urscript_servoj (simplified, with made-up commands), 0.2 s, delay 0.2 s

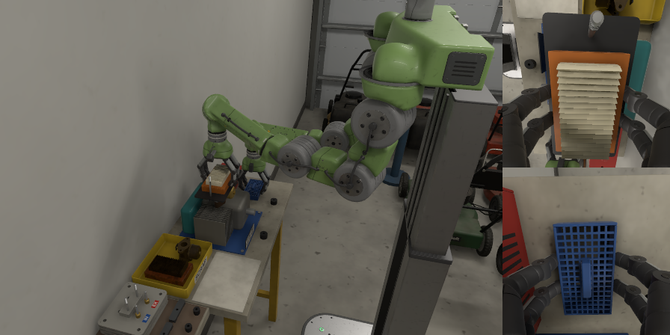R joints 6 -11 55 47 145 110 -42, 496 -241 882, 0 0 -100, -100 0 0, 59, tips 18 -37 146, 18 38 146, -18 38 146, -18 -37 147. L joints -22 11 66 32 127 139 -31, 549 7 1069, 0 0 -100, 100 1 0, 72, tips 19 45 147, 18 -43 147, -18 -44 147, -18 45 147. Torso joints 841. Base. Camera 156 1040 1771, 23 -83 -51, -96 -27 0
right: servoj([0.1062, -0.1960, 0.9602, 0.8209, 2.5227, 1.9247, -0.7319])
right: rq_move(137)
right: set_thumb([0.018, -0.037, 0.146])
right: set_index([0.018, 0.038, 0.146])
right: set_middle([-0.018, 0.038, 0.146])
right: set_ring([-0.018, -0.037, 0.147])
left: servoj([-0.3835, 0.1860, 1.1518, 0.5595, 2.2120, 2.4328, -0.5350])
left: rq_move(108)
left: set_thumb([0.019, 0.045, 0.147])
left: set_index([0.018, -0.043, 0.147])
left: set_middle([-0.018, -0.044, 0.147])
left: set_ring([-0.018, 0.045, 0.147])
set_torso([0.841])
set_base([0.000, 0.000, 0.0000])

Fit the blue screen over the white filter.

right: servoj([0.0978, -0.2231, 1.0326, 0.8382, 2.4757, 2.0147, -0.7702])
right: rq_move(167)
right: set_thumb([0.019, -0.022, 0.144])
right: set_index([0.018, 0.017, 0.142])
right: set_middle([-0.018, 0.017, 0.142])
right: set_ring([-0.018, -0.016, 0.142])
left: servoj([-0.3829, 0.1854, 1.1522, 0.5596, 2.2127, 2.4336, -0.5352])
left: rq_move(98)
left: set_thumb([0.019, 0.049, 0.147])
left: set_index([0.018, -0.046, 0.147])
left: set_middle([-0.018, -0.046, 0.147])
left: set_ring([-0.018, 0.048, 0.147])
set_base([0.000, 0.000, -0.0003])
